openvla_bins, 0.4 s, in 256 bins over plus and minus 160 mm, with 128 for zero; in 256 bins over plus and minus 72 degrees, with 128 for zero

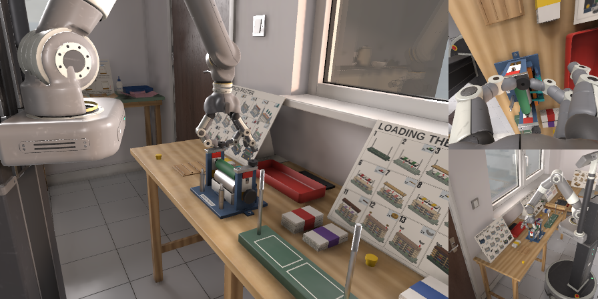R -9 -11 1037, -2 95 32, 97 -6 24, 20, tips 0 -23 158, 30 95 176, 0 20 159, -30 102 173. Base. Camera 463, 2 -95 -32

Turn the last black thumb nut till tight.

128 128 128 126 205 155 9 128 128 128 128 128 128 128 128 128 128 127 129 128 128 128
